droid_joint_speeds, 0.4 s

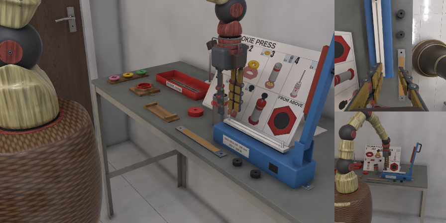R joints 16 14 32 92 0 40 70, 564 -154 960, 1 0 -100, -100 -7 -1, 38. Torso joints 252. Base. Camera -62 -942 1385, 43 81 -40, 87 -49 -3

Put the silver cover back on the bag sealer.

[-0.28, -0.24, 0.12, 0.32, 0.00, -0.20, 0.28, 0.71, 0.000, 0.000, 0.000, 0.000]
